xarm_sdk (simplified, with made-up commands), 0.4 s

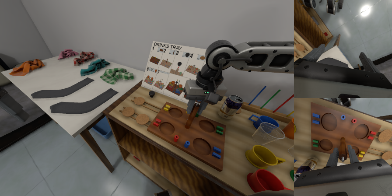R 348 -256 140, 0 1 -100, 28 96 1, 30. L 345 300 244, 0 0 -100, 0 100 0, 110. Base. Head -13 41. Camera 122 -18 443, 73 -17 -66, -22 -98 0
right.set_servo_cartesian([347.7, -256.2, 139.8, 179.6, 0.2, 163.5])
right.set_gripper_position(232)
left.set_servo_cartesian([344.8, 299.9, 243.6, -180.0, 0.0, -180.0])
left.set_gripper_position(850)
base.move(0.0, 0.0, 0.0)
head.move(-12.7, 41.3)

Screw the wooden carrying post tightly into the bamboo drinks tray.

right.set_servo_cartesian([347.6, -256.7, 139.9, 179.9, 0.1, 195.0])
right.set_gripper_position(0)
left.set_servo_cartesian([345.1, 299.6, 244.1, -180.0, 0.1, -180.0])
